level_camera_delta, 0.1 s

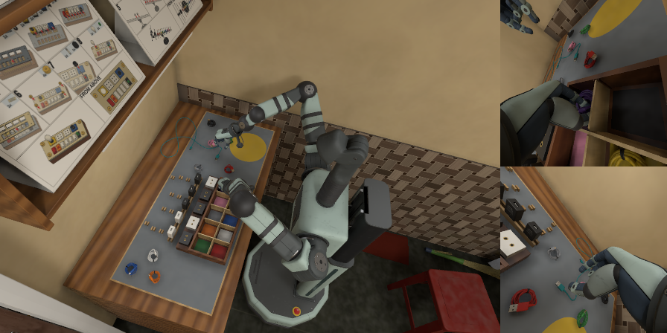R -25 1062 871, -2 100 0, -97 -2 22, 14, tips 13 21 104, 12 58 105, 6 36 62, -8 33 56. L 9 1195 708, 0 100 0, 48 0 -88, 2, tips 12 -28 104, 13 -47 106, 5 -37 56, -8 -35 50. Base. Camera 1224, 8 81 58, 99 -10 0

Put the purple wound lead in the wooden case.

R500500500t500500500i500501500m500500500r500500500 L500500501500500500498t500495499i501505498m500500500r500500500 B500500500
